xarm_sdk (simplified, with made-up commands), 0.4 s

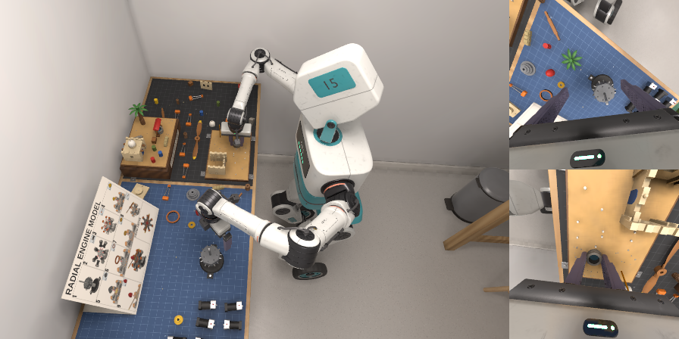R 374 -256 35, -2 -20 -98, 99 -14 0, 36. L 481 241 168, 0 0 -100, -59 81 0, 128. Base. Camera 426 680 1314, -8 -52 -85, -100 9 4
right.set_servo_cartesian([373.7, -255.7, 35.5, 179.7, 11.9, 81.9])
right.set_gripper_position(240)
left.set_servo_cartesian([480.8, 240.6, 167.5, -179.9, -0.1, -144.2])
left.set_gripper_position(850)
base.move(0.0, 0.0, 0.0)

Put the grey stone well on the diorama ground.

right.set_servo_cartesian([373.7, -256.7, 35.5, 180.0, 11.6, 81.9])
right.set_gripper_position(320)
left.set_servo_cartesian([480.6, 240.4, 167.4, -179.9, -0.1, -144.2])
base.move(-0.1, 0.0, 0.0)
